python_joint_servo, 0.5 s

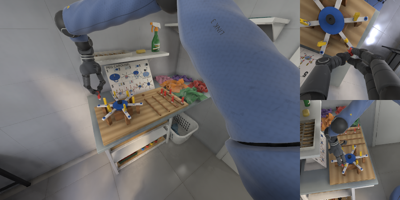R joints 128 -5 -115 78 -70 50 37, 736 218 201, -13 2 -99, -70 71 10, 0, tips 0 -10 175, 15 13 178, -15 2 175. Torso joints 483. Base. Head -10 35. Camera 143 -16 516, 80 -14 -58, -17 -99 0
arm.servo_j([2.232, -0.082, -2.015, 1.367, -1.223, 0.867, 0.644])
arm.gripper.move(0.000)
arm.move_thumb(0.000, -0.010, 0.175)
arm.move_index(0.015, 0.013, 0.178)
arm.move_middle(-0.015, 0.002, 0.175)
torso.move(0.483)
base.move(0.000, 0.000, 0.000)
head.move(-0.171, 0.610)

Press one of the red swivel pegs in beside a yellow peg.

arm.servo_j([2.190, -0.091, -1.992, 1.381, -1.209, 0.818, 0.702])
arm.move_thumb(0.000, 0.005, 0.168)
arm.move_index(0.015, -0.005, 0.170)
arm.move_middle(-0.015, -0.005, 0.172)
head.move(-0.169, 0.611)
